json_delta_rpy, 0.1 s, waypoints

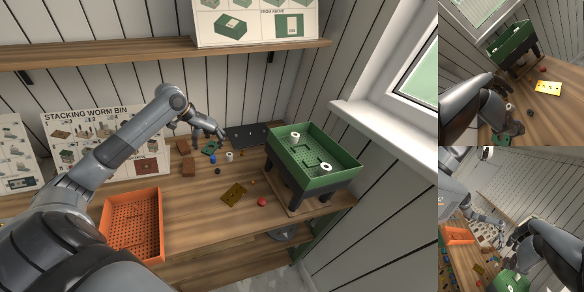R 360 -205 440, 11 57 -82, 14 80 58, 24, tips 16 26 124, 25 67 124, 6 67 125, -13 40 66. L 526 320 179, 1 -1 -100, -62 78 -1, 70, tips 16 -3 124, 27 -89 125, 6 -90 125, -13 -40 66. Base. Head 30 42. Camera 122 42 614, 64 37 -67, 50 -87 0

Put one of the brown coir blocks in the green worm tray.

{"right": {"position": {"x": 0.2, "y": -0.1, "z": 0.0}, "rotation": {"roll": 0.1, "pitch": 0.5, "yaw": 0.1}, "grip": 0.26, "thumb": {"thumb_x": 0.1, "thumb_y": -0.7, "thumb_z": 0.0}, "index": {"index_x": 0.0, "index_y": 0.7, "index_z": 0.0}, "middle": {"middle_x": 0.0, "middle_y": -0.3, "middle_z": 0.1}, "ring": {"ring_x": 0.0, "ring_y": 0.0, "ring_z": 0.1}}, "left": {"position": {"x": -7.6, "y": 53.3, "z": -30.0}, "rotation": {"roll": -0.2, "pitch": 0.8, "yaw": 1.6}, "thumb": {"thumb_x": 0.1, "thumb_y": 0.3, "thumb_z": 0.0}, "index": {"index_x": 0.3, "index_y": 0.9, "index_z": -0.1}, "middle": {"middle_x": 0.0, "middle_y": -0.2, "middle_z": 0.0}, "ring": {"ring_x": -0.1, "ring_y": 0.0, "ring_z": 0.1}}, "head": {"pan": -0.6, "tilt": 0.1}}
